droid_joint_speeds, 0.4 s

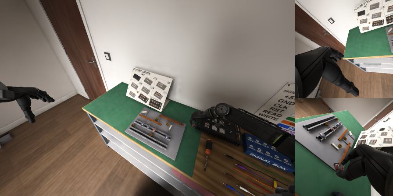R joints 27 72 -41 93 101 -52 -50, 473 -364 112, 0 0 -100, 60 80 0, 7, tips 13 26 105, 13 53 106, 6 37 55, -8 36 49, -18 34 45. L joints 156 84 -129 127 86 -80 42, 425 331 403, 0 0 -100, -100 0 0, 81, tips 13 10 103, 18 -89 104, 3 -90 105, -11 -90 102, -24 -88 86. Torso joints 835. Base. Camera 137 -11 662, 75 -10 -65, -13 -99 0

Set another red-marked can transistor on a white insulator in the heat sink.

[0.05, 0.01, 0.08, -0.78, 0.45, -0.39, -0.82, 1.00, 0.001, 0.006, -0.002, 0.001, -0.009, -0.004, 0.000, 0.000, 0.000, 0.000, 0.000, 0.000, 0.000, 0.000, 0.000, 0.00, 0.00, 0.00, 0.00, 0.00, 0.00, 0.00, 0.00, 0.000, 0.000, 0.000, 0.000, 0.000, 0.000, 0.000, 0.000, 0.000, 0.000, 0.000, 0.000, 0.000, 0.000, 0.000, -0.001, 0.000, 0.000, 0.000]
